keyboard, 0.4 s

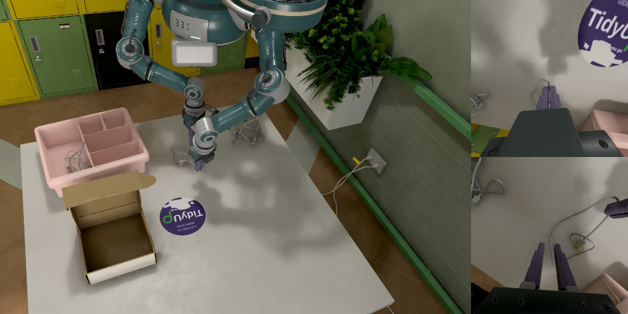R -53 954 971, 2 100 -2, -46 0 -89, 20. L -28 949 839, -8 97 23, -75 9 -66, 3. Camera 1762, 7 72 69, 99 -10 0

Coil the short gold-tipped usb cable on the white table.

R> d7 f37 s8 i1 e4 j1 L> x3
